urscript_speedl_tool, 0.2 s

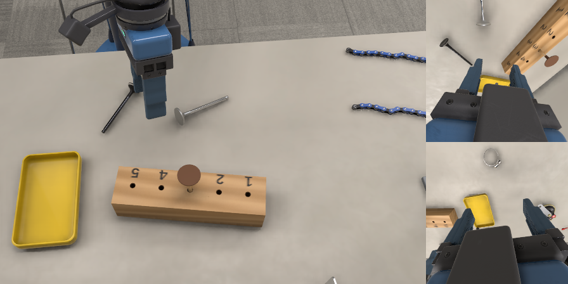R -319 465 164, 0 100 0, -100 0 -10, 94. L -87 517 381, -2 96 -26, 37 -24 -90, 54. Camera 636, 1 86 51, 100 -1 0

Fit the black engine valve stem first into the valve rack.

speedl(in_tool([0.000, 0.000, 0.000, 0.00, 0.00, 0.00]), a=5) # right
rq_move(0) # right
speedl(in_tool([0.017, -0.139, 0.015, -0.09, -0.44, -0.54]), a=5) # left
rq_move(109) # left
